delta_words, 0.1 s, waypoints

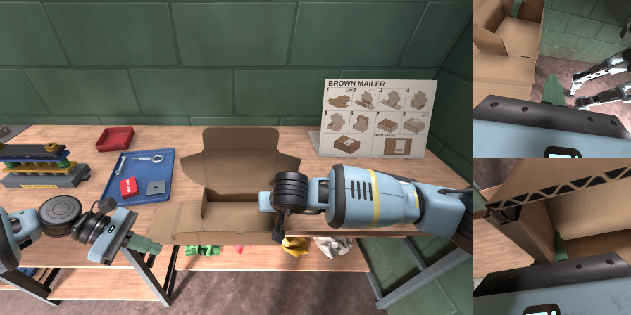R 115 508 367, 2 89 45, -100 1 0, 9. L -193 475 227, 86 50 -9, -11 1 -99, 0. Base. Head 0 40. Camera 528, 0 64 77, 100 0 0

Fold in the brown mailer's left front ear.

R down 9 away 2 tipaway 1 tipright 2 close 2 L right 27 down 3 away 11 tipaway 0 B500500500 E504500
